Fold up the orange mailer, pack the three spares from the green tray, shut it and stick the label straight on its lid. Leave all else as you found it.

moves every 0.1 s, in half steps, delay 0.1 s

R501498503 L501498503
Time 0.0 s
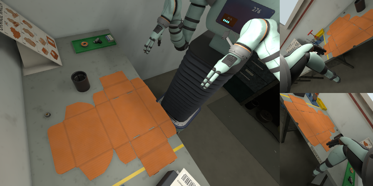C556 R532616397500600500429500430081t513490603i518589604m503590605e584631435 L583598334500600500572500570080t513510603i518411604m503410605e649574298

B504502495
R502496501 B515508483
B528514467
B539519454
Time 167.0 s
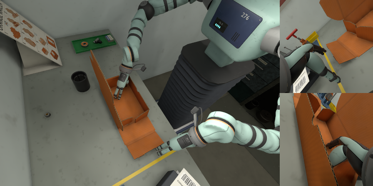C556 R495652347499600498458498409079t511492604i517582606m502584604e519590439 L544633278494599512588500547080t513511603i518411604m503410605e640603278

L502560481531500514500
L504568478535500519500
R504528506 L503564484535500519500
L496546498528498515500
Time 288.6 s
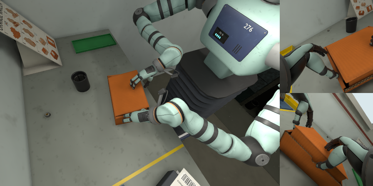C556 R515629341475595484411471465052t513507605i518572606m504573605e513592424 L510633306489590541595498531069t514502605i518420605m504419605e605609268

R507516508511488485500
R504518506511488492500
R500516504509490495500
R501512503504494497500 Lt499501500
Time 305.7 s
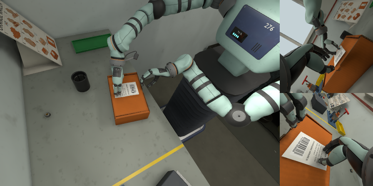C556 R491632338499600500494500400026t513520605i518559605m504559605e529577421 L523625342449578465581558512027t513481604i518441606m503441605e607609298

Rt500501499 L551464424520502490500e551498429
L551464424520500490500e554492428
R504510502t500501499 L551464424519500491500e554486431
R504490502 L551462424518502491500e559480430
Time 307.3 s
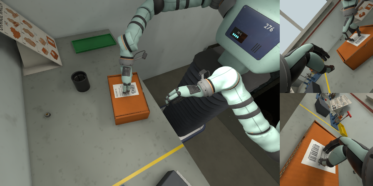C556 R501632340500600500495500400026t513519604i518558605m504559605e529575430 L544611313459591489588542523026t513480604i518442606m503441605e630605270

R547482513t500499500i500502500m500500501
R545500512m500501501
R533514509t499493502
R517524506m500501500
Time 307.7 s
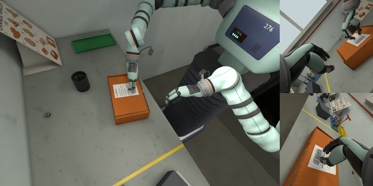C556 R508628342499600500495500400022t513523603i518557605m504558605e528573435 L544611313459591489588542523026t513480604i518442606m503441605e630605270

R506526501
R502518501
R502504501
hold
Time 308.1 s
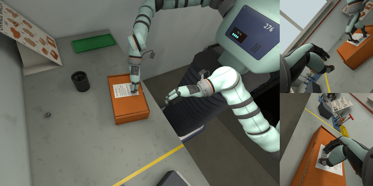C556 R510633343500600500495500400026t513520604i518559605m504558605e529575435 L544611313459591489588542523026t513480604i518442606m503441605e630605270

hold
Rt500499500
hold
Ri500499501
Rm500501501
L501498503
hold
L499498502
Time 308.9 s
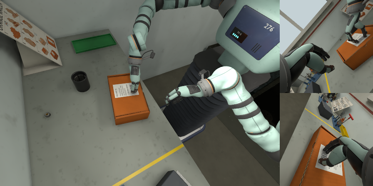C556 R510633343500600500495500400026t512520604i518559606m504559605e529575435 L544611313459591489588542523026t513480604i518442606m503441605e630605270

hold
hold
Ri500500499
R502488501t500495500i500506499m500507500 Lt500505500i500494499m500494500
R501460503t500490500i500513499m500514500 Lt500511500i500489499m500489500
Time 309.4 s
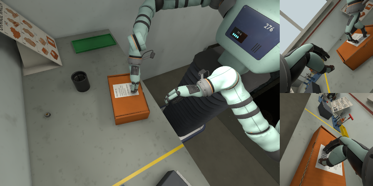C556 R510633343500600500495500400027t512519604i518559605m504559605e529575435 L544612313459591489588542523027t513481604i518441606m503441605e630605270

R507440514498508499500t500485500i500516500m500517500 Lt500516500i500484500m500484500
R516440536497522501500t500487500i500512500 Lt500513500i500487500
R523444559496534503500m500505500
R529450575495544502500
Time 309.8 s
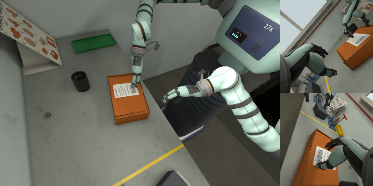C556 R511621348499600498483498401058t512505605i518575605m503576606e528569441 L544612313459591489588542523058t513496605i518425605m503425605e630605270

R530456582496550500500
R531458585496552500500
R531458585495552502500
R530456582495552502500
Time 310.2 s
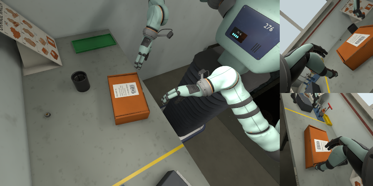C556 R518612367496600495448493415061t512503604i518576605m503576606e534560460 L544612313459591489588542523061t513498604i518424605m503424605e630605270

R525466565497540501500
R512482530500518500500
hold
hold
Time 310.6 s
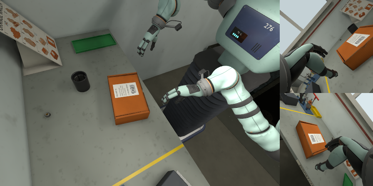C556 R521606377494600493430491429061t512502604i518576605m503576606e540554471 L544611313459591489588542523061t513498604i518424605m503424605e630605270

R503500499500500500500
hold
R504496502
hold
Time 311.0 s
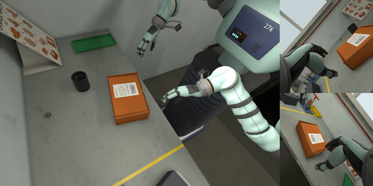C556 R521607377494600493430491429061t512502604i518576605m503576606e540554471 L544612313459591489588542523061t513498604i518424605m503424605e630605270

hold
L503498499
R502498501
R502496501 L504496500
R502496501 L504496500
hold
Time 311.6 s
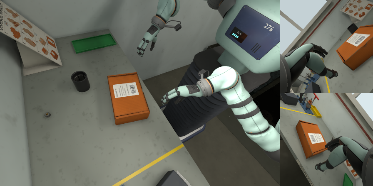C556 R521606377494600493430491429061t512502604i518576605m503576606e540554471 L544612313459591489588542523061t513498604i518424605m503424605e630605270

hold
hold
hold
hold
